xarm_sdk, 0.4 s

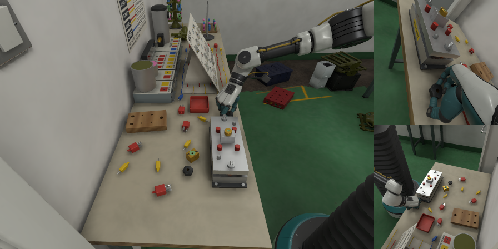R 348 -564 8, 0 0 -100, 88 48 0, 15, tips 17 25 107, 17 67 107, 6 44 66, -10 40 59, -21 39 53. Base. Camera 701 2 550, -21 -71 -67, -95 32 -4
arm.set_servo_cartesian([348.2, -563.6, 7.9, -179.8, 0.0, 118.7])
arm.set_gripper_position(133)
arm.move_thumb(17.0, 25.1, 106.8)
arm.move_index(17.3, 66.5, 107.4)
arm.move_middle(6.3, 43.7, 66.2)
arm.move_ring(-9.6, 40.0, 58.5)
arm.move_little(-21.1, 39.0, 53.1)
base.move(0.0, 0.0, 0.0)

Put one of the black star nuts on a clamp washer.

arm.set_servo_cartesian([363.8, -544.5, 78.7, -179.9, 0.0, 125.3])
arm.set_gripper_position(0)
arm.move_thumb(17.5, 33.0, 104.0)
arm.move_index(19.0, 57.5, 103.9)
arm.move_middle(6.3, 43.7, 63.6)
arm.move_ring(-9.7, 40.6, 57.4)
arm.move_little(-21.0, 40.0, 52.3)
base.move(-0.1, 0.0, 0.0)
